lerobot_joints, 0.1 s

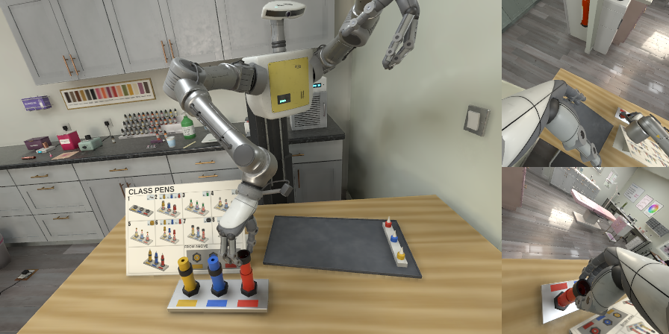R joints 80 70 -108 75 -113 64 -70, 641 -547 141, 0 -1 -100, 27 -96 1, 29, tips 15 26 134, 26 72 135, 7 72 135, -11 47 60. L joints 111 2 -31 32 71 -101 81, 694 -204 586, -42 -54 -73, -79 -17 59, 104, tips 9 10 133, 25 -112 135, 6 -113 135, -11 -113 131. Torso joints 894. Base. Camera 1109 -708 593, -83 38 -40, 46 88 -12
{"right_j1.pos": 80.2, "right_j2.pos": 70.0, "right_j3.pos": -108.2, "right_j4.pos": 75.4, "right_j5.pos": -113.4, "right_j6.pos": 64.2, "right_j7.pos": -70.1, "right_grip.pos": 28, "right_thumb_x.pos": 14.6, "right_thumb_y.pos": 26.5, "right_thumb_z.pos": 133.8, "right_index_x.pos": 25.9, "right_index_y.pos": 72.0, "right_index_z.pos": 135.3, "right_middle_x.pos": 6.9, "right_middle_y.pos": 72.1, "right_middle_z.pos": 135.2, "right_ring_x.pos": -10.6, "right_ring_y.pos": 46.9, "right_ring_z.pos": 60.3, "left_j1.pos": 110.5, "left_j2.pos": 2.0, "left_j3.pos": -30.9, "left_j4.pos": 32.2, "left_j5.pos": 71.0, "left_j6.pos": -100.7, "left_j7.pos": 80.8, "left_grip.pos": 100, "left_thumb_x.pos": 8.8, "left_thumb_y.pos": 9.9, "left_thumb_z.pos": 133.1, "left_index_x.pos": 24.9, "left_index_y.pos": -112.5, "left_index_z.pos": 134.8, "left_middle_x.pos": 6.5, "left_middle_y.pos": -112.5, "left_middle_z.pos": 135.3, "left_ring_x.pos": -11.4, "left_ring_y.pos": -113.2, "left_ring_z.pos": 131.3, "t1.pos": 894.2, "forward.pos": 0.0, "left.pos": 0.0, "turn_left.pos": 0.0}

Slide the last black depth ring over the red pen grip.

{"right_j1.pos": 80.7, "right_j2.pos": 67.1, "right_j3.pos": -109.5, "right_j4.pos": 71.1, "right_j5.pos": -108.8, "right_j6.pos": 68.4, "right_j7.pos": -65.0, "right_grip.pos": 14, "right_thumb_x.pos": 14.6, "right_thumb_y.pos": 42.5, "right_thumb_z.pos": 129.8, "right_index_x.pos": 24.6, "right_index_y.pos": 63.2, "right_index_z.pos": 133.1, "right_middle_x.pos": 6.0, "right_middle_y.pos": 64.9, "right_middle_z.pos": 132.4, "right_ring_x.pos": -10.6, "right_ring_y.pos": 47.0, "right_ring_z.pos": 60.3, "left_j1.pos": 110.9, "left_j2.pos": 1.9, "left_j3.pos": -31.0, "left_j4.pos": 31.4, "left_j5.pos": 71.2, "left_j6.pos": -100.5, "left_j7.pos": 80.4, "left_grip.pos": 100, "left_thumb_x.pos": 8.8, "left_thumb_y.pos": 9.9, "left_thumb_z.pos": 133.1, "left_index_x.pos": 24.9, "left_index_y.pos": -112.5, "left_index_z.pos": 134.8, "left_middle_x.pos": 6.5, "left_middle_y.pos": -112.5, "left_middle_z.pos": 135.3, "left_ring_x.pos": -11.4, "left_ring_y.pos": -113.2, "left_ring_z.pos": 131.3, "t1.pos": 893.3, "forward.pos": 0.0, "left.pos": 0.0, "turn_left.pos": 0.0}
